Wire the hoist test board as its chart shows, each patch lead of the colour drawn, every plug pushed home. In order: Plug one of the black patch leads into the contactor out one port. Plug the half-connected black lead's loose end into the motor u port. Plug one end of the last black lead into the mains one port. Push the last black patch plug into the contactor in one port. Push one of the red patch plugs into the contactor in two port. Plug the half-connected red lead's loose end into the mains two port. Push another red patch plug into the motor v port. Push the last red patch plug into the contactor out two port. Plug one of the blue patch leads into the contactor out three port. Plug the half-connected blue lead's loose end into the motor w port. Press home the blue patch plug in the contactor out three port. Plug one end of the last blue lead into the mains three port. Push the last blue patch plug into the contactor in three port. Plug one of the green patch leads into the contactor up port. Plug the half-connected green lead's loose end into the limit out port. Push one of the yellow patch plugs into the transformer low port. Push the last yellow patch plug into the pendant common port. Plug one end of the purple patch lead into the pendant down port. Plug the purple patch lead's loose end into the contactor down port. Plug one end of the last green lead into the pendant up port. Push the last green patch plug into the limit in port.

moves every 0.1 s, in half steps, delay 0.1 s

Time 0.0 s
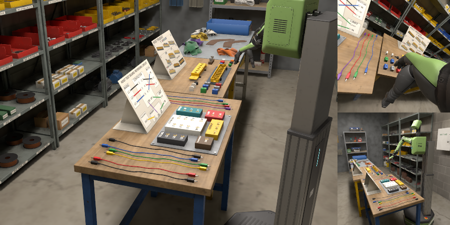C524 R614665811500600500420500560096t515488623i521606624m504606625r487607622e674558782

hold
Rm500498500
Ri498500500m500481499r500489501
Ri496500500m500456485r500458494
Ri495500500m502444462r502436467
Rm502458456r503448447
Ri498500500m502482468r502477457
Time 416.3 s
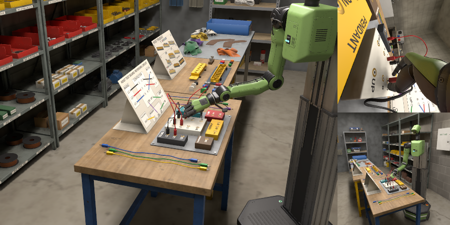C524 R527709717433568530440475424013t515527624i515567626m506544574r490540566e640667744

R502498498504500498500
R502500498504498498500
R502498498506498497500
R502498500505498495500
R502498500505500495500
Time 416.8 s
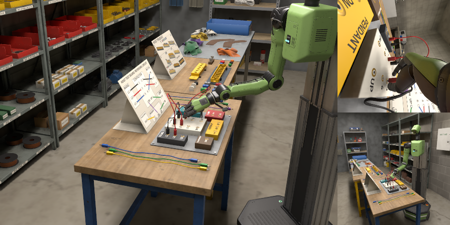C524 R527708716435569532440479422013t515527624i515567626m506544574r490540566e640667743

R502500500505498495500
R502498498507498495500
R502498498507498495500
R502496498505498495500
R502498500505498495500
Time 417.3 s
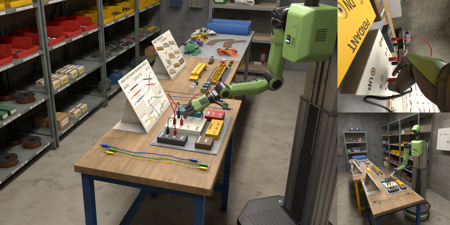C524 R528708716437570535441486421013t515527624i515567626m506544574r490540566e640667742

R502498500505498495500
R502498500505498495500
R502498500505498495500
R502496500505498495500
R502496498505498495500
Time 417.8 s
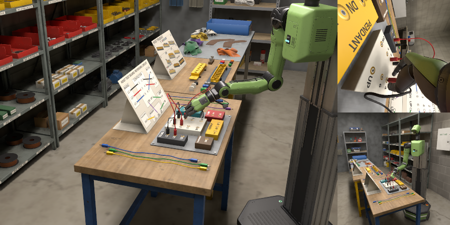C524 R528707716440570538442493419013t515527624i515567626m506544574r490540566e639667742

R504498498505498495500
R502498500504498498500
R502498500504498498500
R502498500504498498500
R502498500
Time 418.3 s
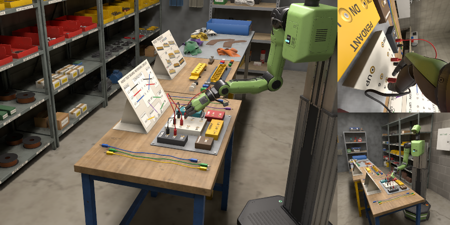C524 R529707716441570539443498418013t515527624i515567626m506544574r490540566e638667741

R502498500502500498500
R502498500502500498500
hold
hold
R500500500502500500500
hold
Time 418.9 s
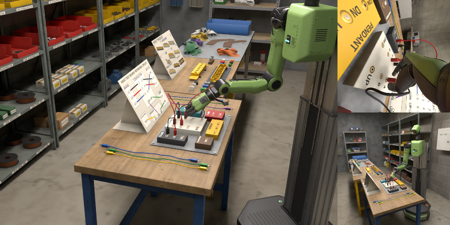C524 R529707716442571540443500418013t515527624i515567626m506544574r490540566e638667741

hold
R500500500500500500500
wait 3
R498500500
hold
hold
R498502500
hold
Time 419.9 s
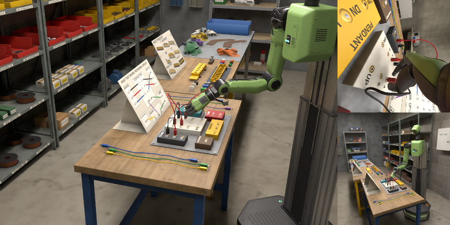C524 R529707716442571540443500418013t515527624i515567626m506544574r490540566e638667741

R498500502
hold
R498500500
R498500500
R496500500
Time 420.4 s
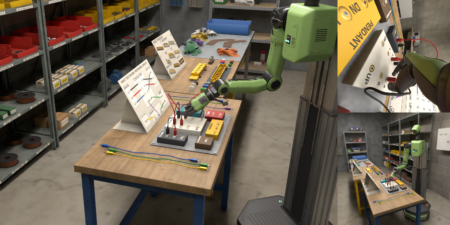C524 R528707717442570540443500418013t515527624i515567626m506544574r490540566e637667741

hold
R496500500
R496500502500500500500
R496500502
R496502500
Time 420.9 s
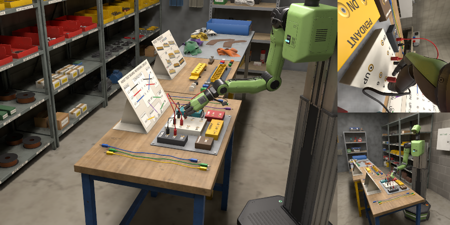C524 R527707717442570541443500418013t515527624i515567626m506544574r490540566e637667741

hold
R498500500500502498500
R496500500
hold
R498500502
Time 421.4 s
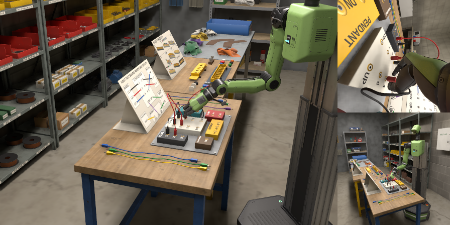C524 R526707717443571541442501418013t515527624i515567626m506544574r490540566e635667741

R498500502
hold
R498500500
hold
R498500500
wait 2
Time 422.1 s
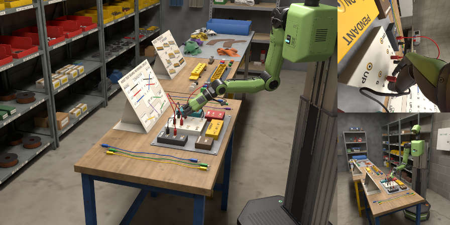C524 R526707718443571541442501419013t515527624i515567626m506544574r490540566e635667741

hold
Rt500503500i501493499
hold
Rt500503501
Rt500503500i500496500
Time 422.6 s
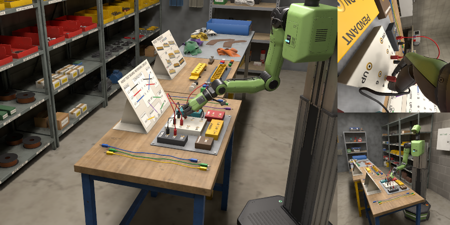C524 R526707718443571541442501419008t515529624i516561625m506544574r490540566e635667741

Rt500504500
Rt499505500i499501500
hold
Rt500504500
Rt500503499i500496499
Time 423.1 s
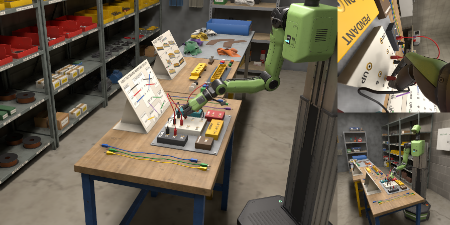C524 R526707718443571541442501419004t515534625i515561625m506544575r490540566e635667741

Rt501512496i502487496m500499497r500500498
Rt502519493i503480493m500500497r500500497
Rt502522491i504478491m500500497
Rm500500497r500500497
R502498498m500500497r500500497
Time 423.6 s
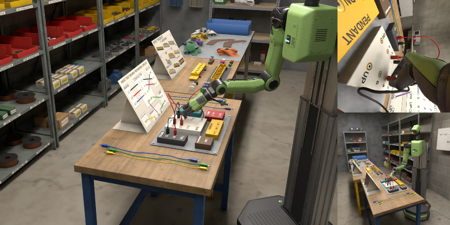C524 R526707718443571541442501419000t515536624i516558625m506544572r490540563e635667741

Rm500500497
R502498498m500500497r500500497
hold
Rm500500497r500501497
hold
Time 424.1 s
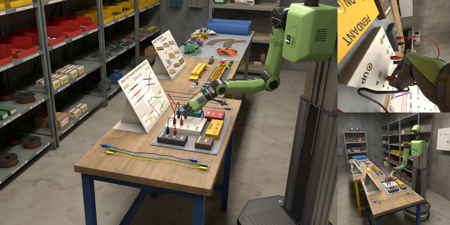C524 R526707717443571541442501418000t515537624i516559625m506544567r490541559e635667741

Rm500500497r500501498
hold
Rm500501497r500501499
R502500500498502500500t503528487i505472487
R502504504494504501500t504530486i506471486r500501499
R504508503i506470485
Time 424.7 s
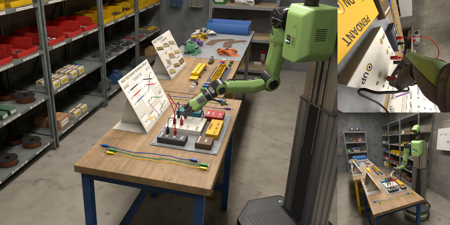C524 R526707717443571540441499419000t515537624i516558625m506545563r490543556e635667741

R506512503498502498500
R508518503
R509520505
R509522505501500494500
R507522505
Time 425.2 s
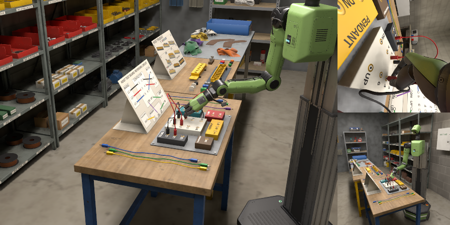C524 R527708717443572540441497420000t513538624i516559625m506545562r490543556e636667742

R505524505
R507524505
hold
hold
R501510506502502496500
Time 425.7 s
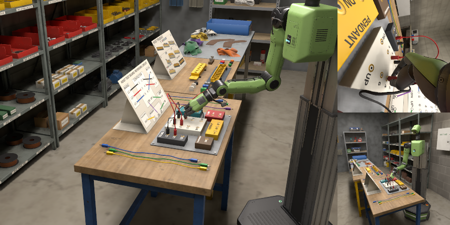C524 R527708717443572540441497420000t513538623i516559625m506545562r490543556e636667741

R495504507500502498500
R495508507
R501514506502500498500
R505516505502500496500
R507518505
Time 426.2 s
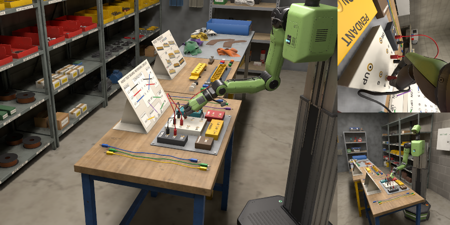C524 R526708718443572540440497420000t514538624i516559625m506545562r490543556e635667742

R505520505
R501520506
R503520506
R505520505501500494500
hold
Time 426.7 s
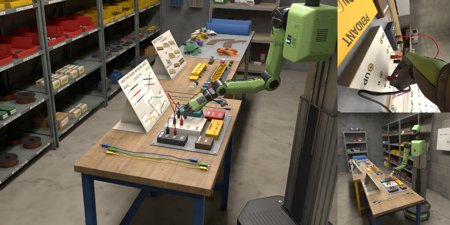C524 R526708718443572540440497420000t513538623i516559625m506545562r490543556e635667742

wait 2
R500512504502500498500
R498504502
R500508502
R502514504
R509518505502500496500
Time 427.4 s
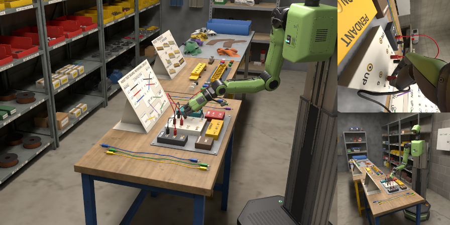C524 R526708718443572540440497420000t514537624i516559625m506545562r490543556e635667741

R509520505
R507522505
R503524508
R505524507
R505520505
